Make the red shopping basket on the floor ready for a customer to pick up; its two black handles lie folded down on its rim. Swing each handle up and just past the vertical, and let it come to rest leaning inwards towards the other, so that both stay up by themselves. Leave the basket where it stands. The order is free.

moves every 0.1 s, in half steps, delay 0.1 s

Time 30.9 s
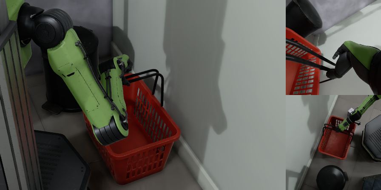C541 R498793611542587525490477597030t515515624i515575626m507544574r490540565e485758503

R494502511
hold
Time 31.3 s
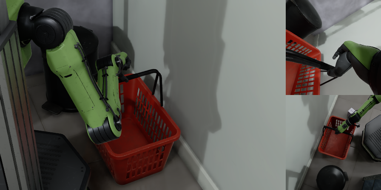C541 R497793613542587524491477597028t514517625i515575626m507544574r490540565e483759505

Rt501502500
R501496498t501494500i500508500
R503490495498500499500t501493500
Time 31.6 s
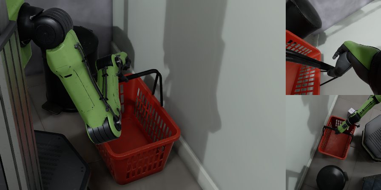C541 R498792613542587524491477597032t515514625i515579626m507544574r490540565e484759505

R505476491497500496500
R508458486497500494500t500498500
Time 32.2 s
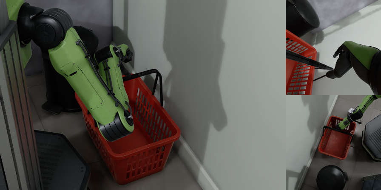C541 R500778608549585522490481598038t515510625i515583626m507544574r490540565e495752503

R503480495
R501492498
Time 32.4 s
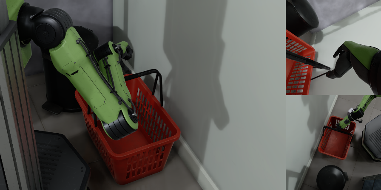C541 R500776607550584522490481598038t515510625i515583626m507544574r490540565e497751503

hold
hold
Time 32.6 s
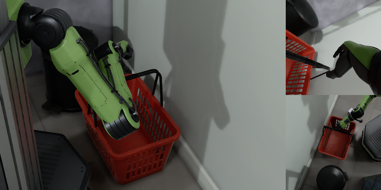C541 R500776607550584522490481598038t515510625i515583626m507544574r490540565e497751503

hold
hold
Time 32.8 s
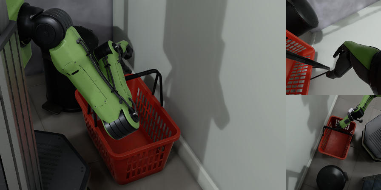C541 R500776607550584522490481598038t515510625i515583626m507544574r490540565e496751503

hold
hold
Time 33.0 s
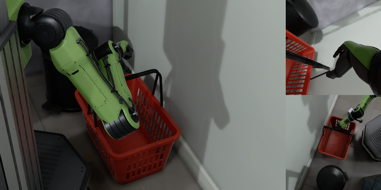C541 R500776607550584522490481598038t515510625i515583626m507544574r490540565e496751503

hold
hold
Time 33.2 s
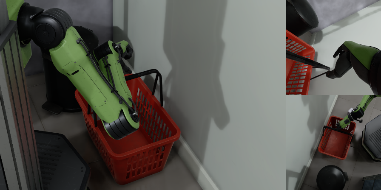C541 R500776607550584522490481598038t515510625i515583626m507544574r490540565e496751503

hold
hold
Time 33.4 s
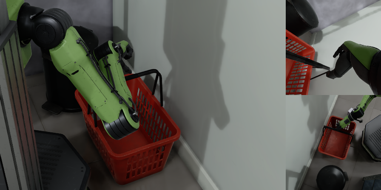C541 R500776607550584522490481598038t515510625i515583626m507544574r490540565e496751503

done
